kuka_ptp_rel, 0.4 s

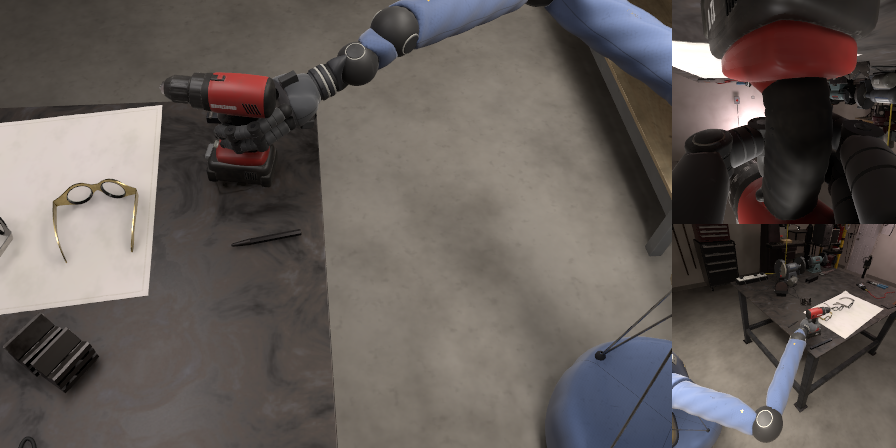R joints 98 60 -89 99 -21 -14 13, 1043 -304 1010, 90 39 -21, -38 92 9, 0, tips 0 -4 173, 15 4 175, -15 4 175. Torso joints 389. Camera 905 489 1822, -4 -59 -81, -100 6 1

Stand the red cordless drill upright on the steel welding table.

PTP_REL {A1 -0.21, A2 0.06, A3 -0.01, A4 0.01, A5 0.39, A6 0.03, A7 -0.15}
GRIP(35.1)
SET_thumb({thumb_x 0.0, thumb_y -47.1, thumb_z 14.1})
SET_index({index_x 0.0, index_y 35.3, index_z 8.8})
SET_middle({middle_x 0.0, middle_y 39.3, middle_z 9.1})
